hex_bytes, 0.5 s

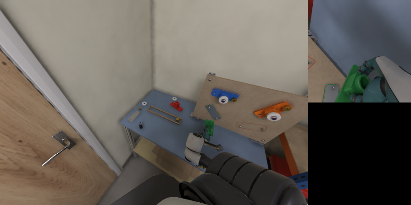R 353 594 374, 59 6 81, 23 94 -24, 40, tips 15 19 124, 23 74 125, 6 74 125, -10 43 56, -22 42 51. Base. Head -30 42. Camera 1544, 0 67 74, 100 0 0

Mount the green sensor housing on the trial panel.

8B87708E78EA7673D2BCE800800800800800800800800800800800800800800800800800800800800
